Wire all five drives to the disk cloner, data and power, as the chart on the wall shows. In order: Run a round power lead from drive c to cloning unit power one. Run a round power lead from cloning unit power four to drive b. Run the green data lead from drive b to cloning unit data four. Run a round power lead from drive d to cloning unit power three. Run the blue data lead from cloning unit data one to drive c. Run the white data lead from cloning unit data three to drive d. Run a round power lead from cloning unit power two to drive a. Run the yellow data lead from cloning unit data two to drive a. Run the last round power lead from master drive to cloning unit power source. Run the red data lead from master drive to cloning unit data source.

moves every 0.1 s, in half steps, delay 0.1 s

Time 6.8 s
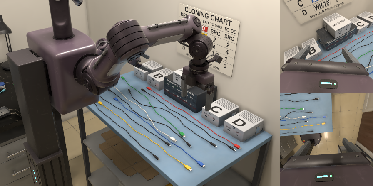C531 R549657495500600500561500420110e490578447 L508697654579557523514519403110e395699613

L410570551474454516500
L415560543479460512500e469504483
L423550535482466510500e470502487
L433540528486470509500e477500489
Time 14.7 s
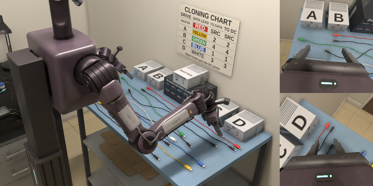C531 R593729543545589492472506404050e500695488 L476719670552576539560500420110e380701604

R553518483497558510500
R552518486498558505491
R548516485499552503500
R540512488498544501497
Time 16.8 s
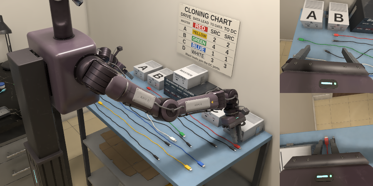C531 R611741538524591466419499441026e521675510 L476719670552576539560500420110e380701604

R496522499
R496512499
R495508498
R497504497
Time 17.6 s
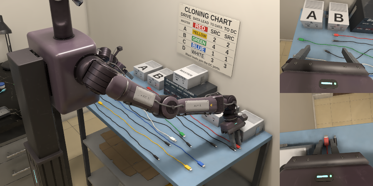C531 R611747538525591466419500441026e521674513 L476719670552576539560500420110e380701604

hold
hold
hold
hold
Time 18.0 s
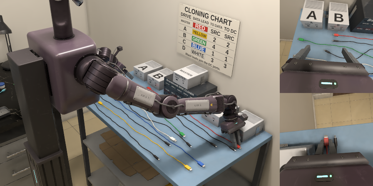C531 R611747539525591466419500441015e521673513 L476719670552576539560500420110e380701604

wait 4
R494496496
hold
hold
hold
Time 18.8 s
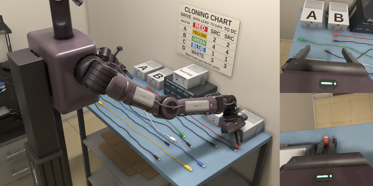C531 R611747538525591466419500441015e521674512 L476719670552576539560500420110e380701604

R503496490
R510494481
R517494471
R520496466
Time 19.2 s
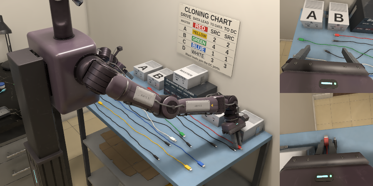C531 R612747536525591466419500441015e522673512 L476719670552576539560500420110e380701604

R517498471
R512498479500500500510
hold
hold
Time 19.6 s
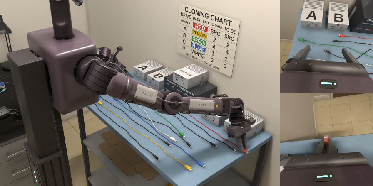C531 R617747531524591466419500441015e525668513 L477719670552576539560500420110e380701604

hold
hold
R494496496
hold
hold
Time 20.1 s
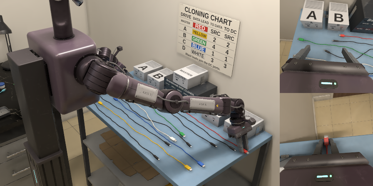C531 R617747530524591466419500441025e525668513 L476719670552576539560500420110e380701604

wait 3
R493496498
hold
R492496496
hold
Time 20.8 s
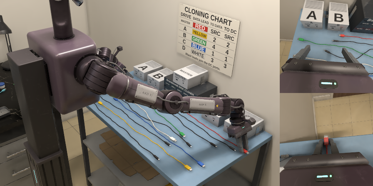C531 R617747530524591466419500441025e525668513 L476719670552576539560500420110e380701604

hold
R496484499 L502500499498494501497
R492472501 L506504498496484499487
R478464504 L512508498491472499500
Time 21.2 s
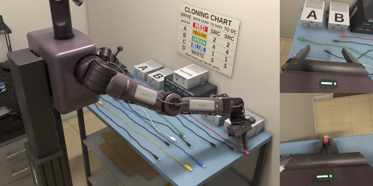C531 R617745531525591466419500441025e524669511 L477720670550577540563499422110e381701604

R462460507500500500497 L518512498489462500477
R451462511 L525514500487454500500
R445470513500498500500 L528518501485446499487
R453482512 L530520500485442501500
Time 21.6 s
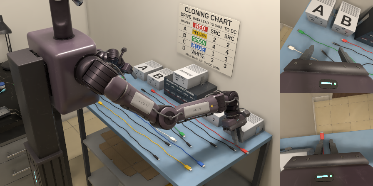C531 R609737533525591466419501441022e519679503 L482723670537581546584493446078e384701606

R467492508500500500500 L530520500487442500488
R482498504 L530520500488444502500
R494498500500500500500 L529520498488444502487
L531518498490442501500
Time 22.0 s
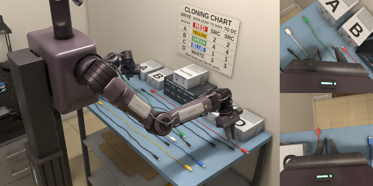C531 R603735534526591467420501440022e515684500 L489728670514586549599491488053e394698617

R497498499 L529518498491442503487
L530518500489442506500
L529518498489444506491
L527516499493450505500
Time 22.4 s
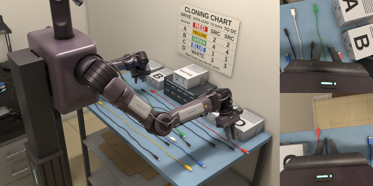C531 R603735534526591467420501440022e515684500 L496733670490590543594495533026e412693621

L521512499495458504497
L514508497496470501500
L508504497498480501500
hold
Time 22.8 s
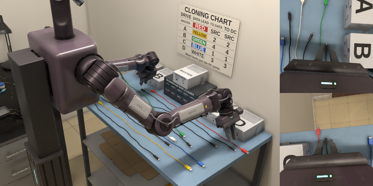C531 R603736534526591467420501440022e515684499 L501736670476591534581499558021e427687621

hold
hold
hold
R498498501
R501500502
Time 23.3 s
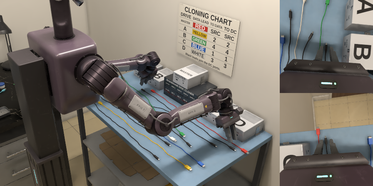C531 R603736534526591467420501440022e515684499 L501736670475591534580499560021e428686621

hold
hold
hold
R496508499 L496510499500498500500
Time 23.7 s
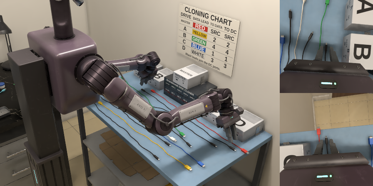C531 R604736534526591467420501440022e515684500 L501736670475591534580499560021e428686621

R497520499 L496524501
R500532500 L498534501500498500500
R501538502 L499538498500498500500
R498532501498500501500e512486515 L497534499
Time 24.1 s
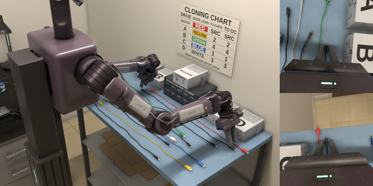C531 R604740534526591467420501440022e515684501 L501740670475591534579499561021e429686620

R497522499 L496524499
R497512499 L497514499500500500500
R496508499 L497508499
L497502499
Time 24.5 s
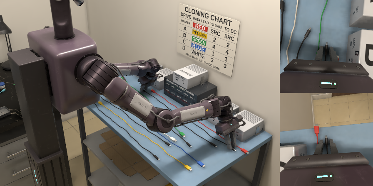C531 R604747535525590466420500440022e516683502 L501747670474591533579500562021e431686619

hold
hold
R497498499502500499478 L496498501500500500479
hold
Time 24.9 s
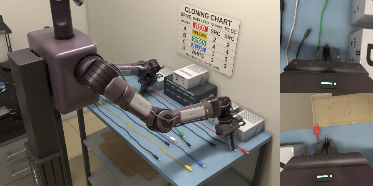C531 R604747535525591466420500440022e516683502 L501747670474591533579500562021e431686619

R496498499500500500500
hold
hold
hold
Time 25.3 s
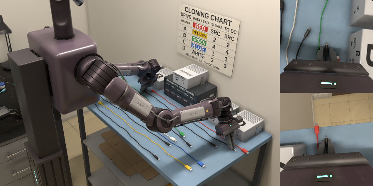C531 R604747535525591466420500440009e516683502 L501747670474591533579500562011e431685619

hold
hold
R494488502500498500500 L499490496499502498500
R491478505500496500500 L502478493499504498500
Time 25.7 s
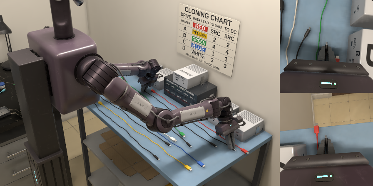C531 R604747535525591466420500440009e516683502 L501747670474591533579500562009e431685619

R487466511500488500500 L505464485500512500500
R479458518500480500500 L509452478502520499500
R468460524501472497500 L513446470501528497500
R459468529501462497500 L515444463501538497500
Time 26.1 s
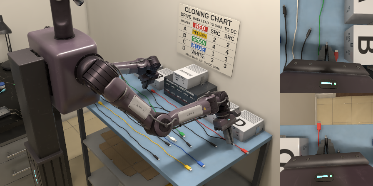C531 R601740538529591470427501431011e514685499 L503739666479591537586499552009e428687619

R455480535501452497500 L518448455504548499500
R452488538501446497500 L521452452506552498500
R453494542501446497500 L523456450504554499500
R458494544499446498500 L523460452502554499500
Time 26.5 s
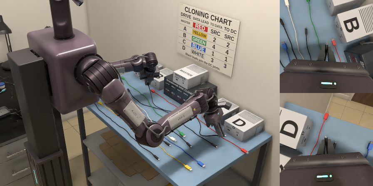C531 R592736546540590484458503410009e506692493 L508727656496590544598496517009e422690619

R466492548497444499500 L532468457501554502500
R472490552498444501500 L540476458501556502500
R479488556497446503500 L549484464498556505500
R485486558497446503500e508496533 L556492466496554506500
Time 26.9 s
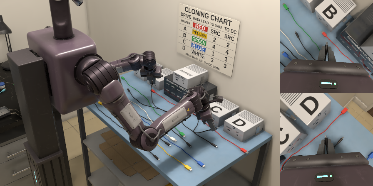C531 R585734557544590500499501400010e501695491 L516721646513589543597498475009e420693616

R487486560499444503500e512492534 L561498468497554503500
R486490558499446503500 L559502469499554503500
R489502553501452502500 L550512474498548501500e531488491
R495514546500458500500 L542524481499540498500
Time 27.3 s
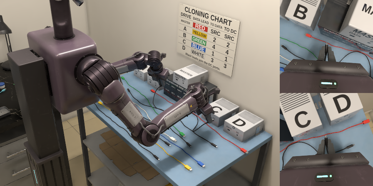C531 R583732570539591516539500408010e502694498 L530722639525591533579501438009e427692611

R501528534500466500500 L531544491499530498500
R505538521500476500500 L521560499500522500500
R506532511502486499500 L512564504500514500500
R503520503502494499500 L506556506499510498500
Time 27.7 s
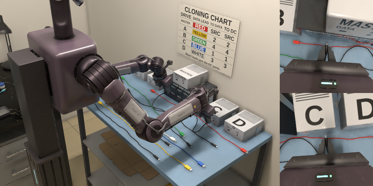C531 R584740577533591524559500419010e506692500 L536733638532591527564501423009e430690612

R500508500 L499542504499506498500
L497526503
hold
L498500501
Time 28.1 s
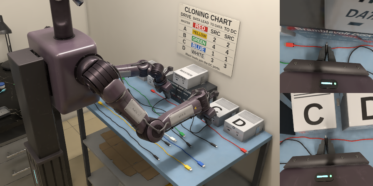C531 R584742577533591526560500420010e507691499 L537741639533591526561500421009e430689613

hold
L497498499500502500500
hold
hold
L502498506
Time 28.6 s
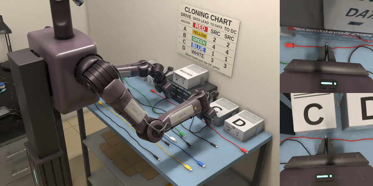C531 R584742577533591526560500420010e507691499 L537741639533591525560500420009e430689613

R497498499500498500500 L510498509
L512498511
L512498511
L510498511
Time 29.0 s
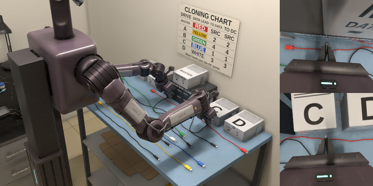C531 R584742577533591526561501421010e507691499 L539741640533591525560500420009e432688614

L513496512
L516496516
L518498515
L518496515
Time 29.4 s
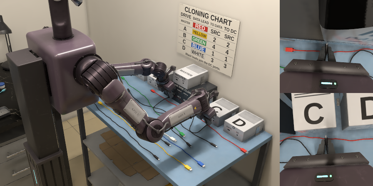C531 R584741576533591526561500421010e507691499 L541741642532592525560501420009e436685614

hold
hold
L510496509
hold
R484496502 L504496505
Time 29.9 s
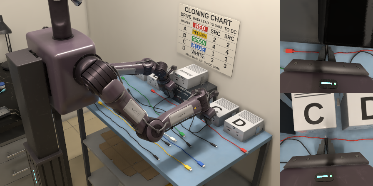C531 R584742577533591526561501421010e507691499 L542741642531592524560501420009e437684614

R463494503 L497496499
R453502504 L495496498
R454510501
R468516499
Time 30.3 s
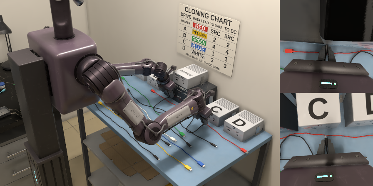C531 R578742578533591526561501420010e503694498 L542741642533591525560500420009e435686614

R486518496
R497516497
R497510499499500498512
R497504499
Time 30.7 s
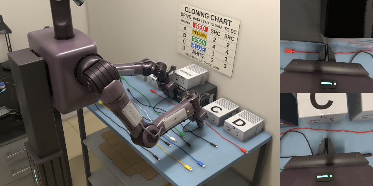C531 R575746577533591526561501420010e501695495 L542741642533591525560500420009e435686614

R496504499500500500500
hold
hold
R497496499
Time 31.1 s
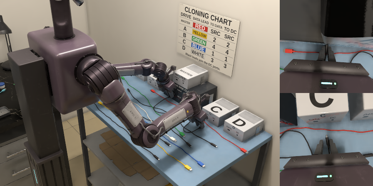C531 R574747577533591525561500420022e501695495 L542741642533591525560500420009e435686614

hold
hold
R500498500500494500500
R504498499500490500500
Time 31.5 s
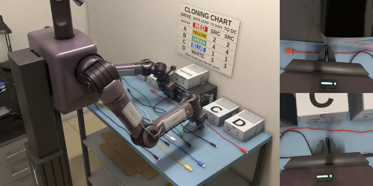C531 R574747577533591526561500420022e501695495 L542741642533591525561500420009e434686614

R504498499500488500500
R504500499500488500500
R501498497
hold
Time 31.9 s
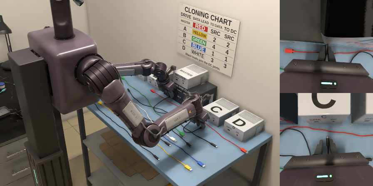C531 R576747577531591528567500426022e503694495 L542741642533591525560500420009e434686614

hold
R497498499500500500479
hold
hold
hold
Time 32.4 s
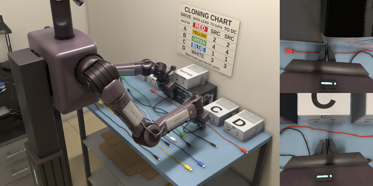C531 R576747577531591528568500426022e503694495 L542741642533591525561500420009e434686614

hold
hold
hold
hold
R497486499
